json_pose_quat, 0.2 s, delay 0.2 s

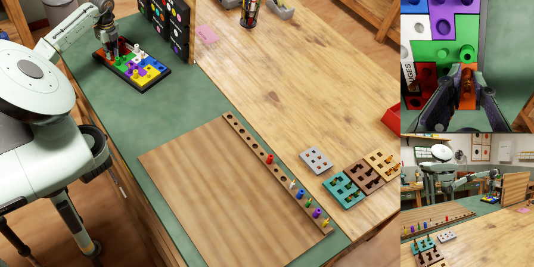R 512 473 963, 0 0 -100, -96 -27 0, 18. Base. Camera 130 -726 2079, 35 48 -81, 84 -54 4
{"arm": {"position": [0.512, 0.473, 0.963], "rotation": [0.001, -0.798, 0.603, 0.000], "gripper": 0.018}, "base": [0.000, 0.000, 0.000]}

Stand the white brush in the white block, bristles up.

{"arm": {"position": [0.515, 0.464, 1.003]}}
